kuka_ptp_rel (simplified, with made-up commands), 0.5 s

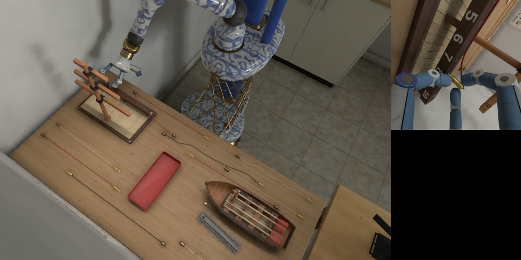R joints 42 52 -8 106 119 49 -154, 566 -334 85, 84 -2 -54, 54 1 84, 17, tips 0 -16 132, 15 8 133, -15 8 133. Torso joints 589. Base. Camera 1037 388 1152, -42 -22 -88, -55 83 6

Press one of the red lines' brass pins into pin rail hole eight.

PTP_REL {A1 -2.96, A2 -5.78, A3 -1.69, A4 -1.36, A5 -12.55, A6 -8.82, A7 12.42}
GRIP(17.6)
